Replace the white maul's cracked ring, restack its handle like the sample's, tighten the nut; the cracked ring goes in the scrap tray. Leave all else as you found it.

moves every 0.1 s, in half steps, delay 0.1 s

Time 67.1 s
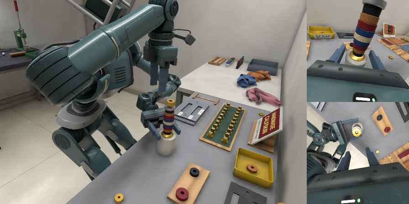C527 R507555380500600500544500410046e460528328 L520601380545517412411499454072e530594494

R545530516e530498512 L500534500523500511500
R538526513e522498509 L500520500
R529518509 L501506498506500502500
R516510504
L500498500
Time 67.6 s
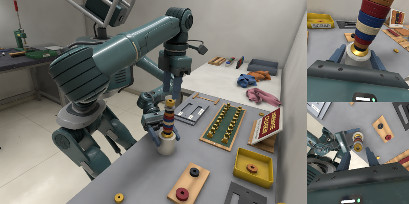C527 R517562383500600500544500410046e468528330 L520607379544531416411500454072e532590492

hold
L500500500498500499460
L500500500498500499460
L500502500500500500460
L500500500500500500490
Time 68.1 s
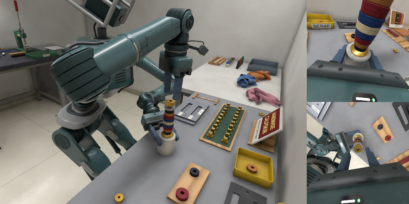C527 R517562383500600500544500410046e469528331 L520607379544531415411500454062e532591492

L500500500500500500490
L500500500500500500490
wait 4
R500514500
R500530500
R500536500
R500530500
R500518500
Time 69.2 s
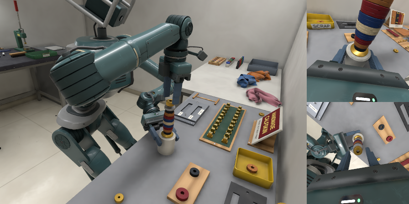C527 R517567383500600500544500410046e468531330 L520607379544531415411500454061e532591492

hold
hold
R500500500500500500460
R500500500500500500460
R500500500500500500460
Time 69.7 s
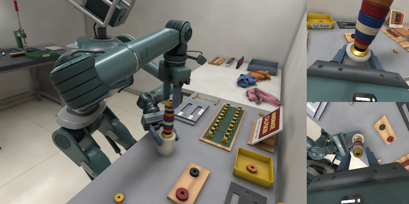C527 R517569383500600500544500410041e468532329 L520607379544531415411500454061e532591492

R500500500500500500464
hold
hold
R500500500500508500500
R500500500500546500500
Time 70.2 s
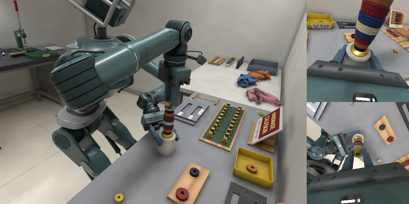C527 R517569383500600500543500410027e468532329 L520607379544531415411500454061e532591492

R500500500500586500500e491486501
R500500500500606500500
R500500500500610500500
R500500500500612500500e492484503
R500500500500612500500
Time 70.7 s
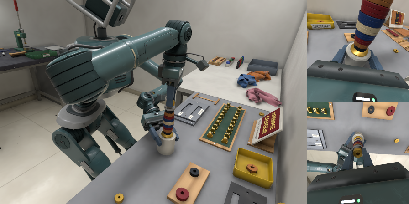C527 R517569383500600500463500407027e467529330 L520607379544531415411500454061e532590492

R500500500500612500500
R500500500500610500500e492482505
R500500500500610500500
R500500500500610500500
R500500500500612500500e493484506
